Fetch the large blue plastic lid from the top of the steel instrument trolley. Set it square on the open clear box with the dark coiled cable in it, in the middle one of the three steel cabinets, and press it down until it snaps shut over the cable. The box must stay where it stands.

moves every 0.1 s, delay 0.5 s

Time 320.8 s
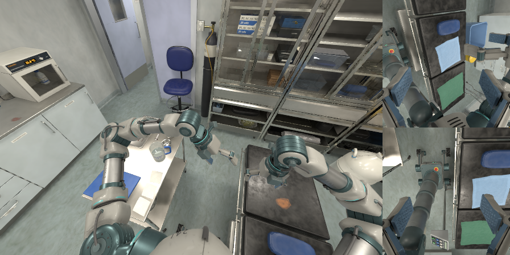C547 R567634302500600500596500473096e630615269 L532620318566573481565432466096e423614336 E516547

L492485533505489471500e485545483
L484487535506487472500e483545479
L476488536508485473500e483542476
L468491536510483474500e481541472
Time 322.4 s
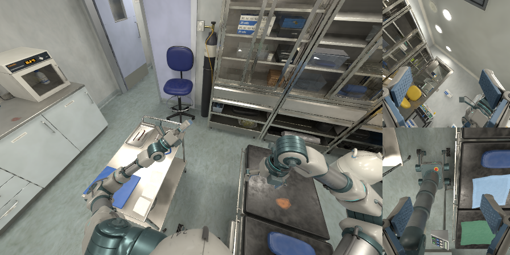C547 R567634302500600500596500473096e630616269 L489612360567438542496441419096e392672293 E516547

L460524481537455511500e495505471
L467530489535453514500e501509477
L471537497532452517500e506512479
L470547504530450521500e511516476
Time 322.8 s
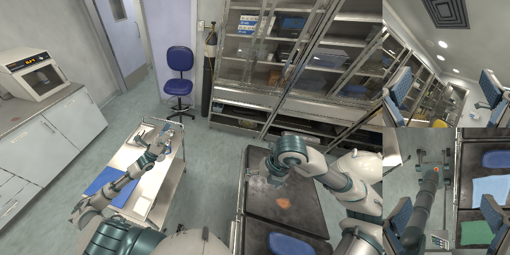C547 R567634302500600500596500473096e630616269 L466616351550422536528475407096e383673276 E516547

L465560509526449526500e515520471
L459570512518453529500e518521467
L453577511509458529500e519519464
L445580505500464528500e520515462
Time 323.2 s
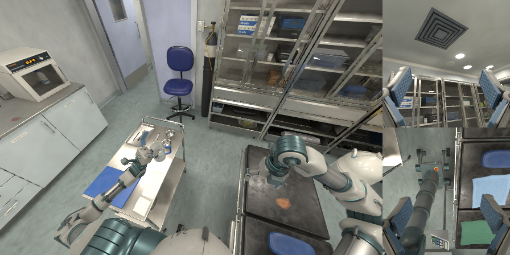C547 R567634302500600500596500473096e630616270 L453627345548416526575523438096e382675264 E516547

L439579495493470526500e519511460
L436574483489474522500e517506460
L435568473487478519500e515502461
R501499498 L438558465486481517500e513498464
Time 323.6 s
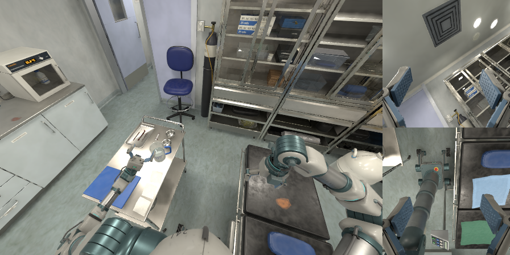C547 R567634302500600500596500473096e630616269 L433659350560431541570570516096e388682249 E516547

L440551458485484515500e512495465
L445542454485486512500e511493468
L449534452486487510500e509492471
L455527453488489509500e508492474
